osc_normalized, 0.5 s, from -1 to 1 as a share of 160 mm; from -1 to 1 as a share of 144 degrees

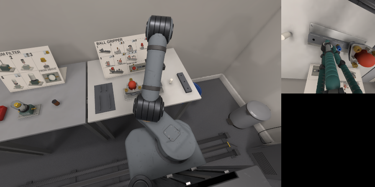R 524 -59 87, 0 0 -100, -86 50 0, 25. Camera 6 153 843, 51 -12 -85, -23 -97 0

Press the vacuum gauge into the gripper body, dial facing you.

[-0.001, 0.001, -0.079, 0.000, 0.000, 0.000, 1.00]
